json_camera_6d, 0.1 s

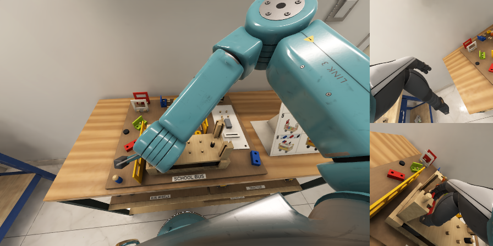R -71 86 429, -2 64 77, -10 -76 64, 51, tips 15 14 124, 24 80 126, 7 80 125. L -444 -43 153, 0 64 77, 28 73 -62, 96, tips 15 12 123, 21 -106 124, 4 -106 125. Base. Head -16 50. Camera 481, 0 -64 -77
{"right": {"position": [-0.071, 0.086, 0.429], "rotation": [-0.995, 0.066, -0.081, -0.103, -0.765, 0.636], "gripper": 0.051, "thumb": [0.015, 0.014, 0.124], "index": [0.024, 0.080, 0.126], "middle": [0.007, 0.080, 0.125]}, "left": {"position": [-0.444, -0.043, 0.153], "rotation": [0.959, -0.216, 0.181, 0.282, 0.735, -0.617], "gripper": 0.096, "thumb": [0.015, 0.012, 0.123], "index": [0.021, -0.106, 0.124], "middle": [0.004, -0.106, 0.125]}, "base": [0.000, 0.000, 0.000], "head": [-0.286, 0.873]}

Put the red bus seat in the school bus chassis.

{"right": {"position": [-0.071, 0.085, 0.428], "rotation": [-0.994, 0.067, -0.081, -0.103, -0.765, 0.636], "gripper": 0.036, "thumb": [0.015, 0.022, 0.124], "index": [0.023, 0.076, 0.126], "middle": [0.007, 0.076, 0.125]}, "left": {"position": [-0.444, -0.043, 0.153], "rotation": [0.959, -0.216, 0.181, 0.282, 0.735, -0.617], "gripper": 0.096, "thumb": [0.015, 0.012, 0.123], "index": [0.021, -0.106, 0.124], "middle": [0.004, -0.106, 0.125]}, "base": [0.000, 0.000, 0.000], "head": [-0.283, 0.872]}
